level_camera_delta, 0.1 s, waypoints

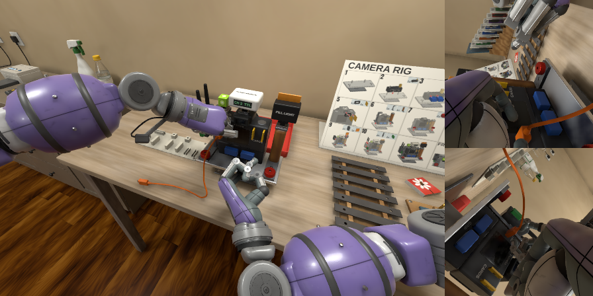R 69 286 291, 51 -27 81, -85 0 53, 0, tips 21 44 80, 17 48 124, 6 44 74, -10 40 66. L -5 292 404, 30 74 60, -93 9 36, 14, tips 17 -26 107, 17 -68 108, 6 -43 74, -10 -40 66. Base. Head 0 40. Camera 438, 0 64 77, 100 0 0

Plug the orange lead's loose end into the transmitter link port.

R500500500t500500500m500500500r500500500 L483485484500488500501t500500500i500500500m500500499r500500500 B500500500 E497500
